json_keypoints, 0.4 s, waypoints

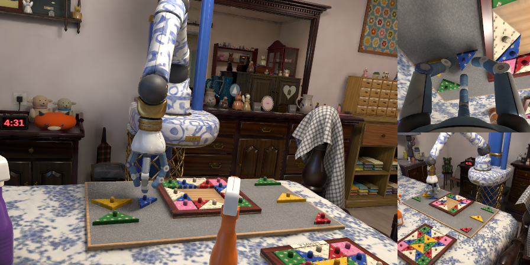R 509 -190 64, 0 0 -100, 73 68 0, 36, tips 0 -26 147, 22 13 146, -22 13 146. Base. Camera 1343 -388 388, -91 36 -20, 35 93 10
{"arm": {"points": [508.3, -189.5, 184.3, 488.4, -208.8, 64.3, 529.3, -170.9, 64.4], "thumb": [0.0, -25.9, 146.7], "index": [22.4, 12.6, 146.5], "middle": [-22.3, 13.4, 146.4]}, "base": [0.0, 0.0, 0.000]}

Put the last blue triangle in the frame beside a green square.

{"arm": {"points": [508.4, -191.1, 179.5, 488.7, -210.4, 59.5, 529.5, -173.2, 59.6], "thumb": [0.0, -25.6, 146.5], "index": [22.1, 12.3, 146.3], "middle": [-22.4, 13.4, 146.3]}, "base": [-0.4, 0.4, -0.001]}
